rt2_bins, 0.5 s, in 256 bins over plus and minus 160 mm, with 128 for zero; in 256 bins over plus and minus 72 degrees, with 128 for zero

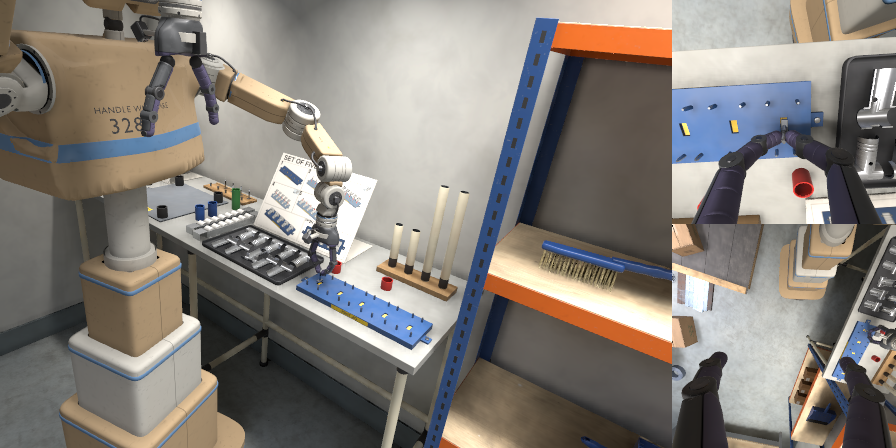R 364 -188 533, 0 0 -100, 0 100 0, 126, tips 0 -74 146, 0 74 147. L 433 283 60, 0 0 -100, -97 25 1, 1, tips 0 9 145, 0 -9 146. Base. Camera 841 -726 670, -32 86 -39, 91 39 10

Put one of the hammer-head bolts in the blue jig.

0 128 128 128 128 128 128 0 128 128 128 128 128 128 129 129 125 127 128 131 255 128 128 128 128 128 128 128 128 128
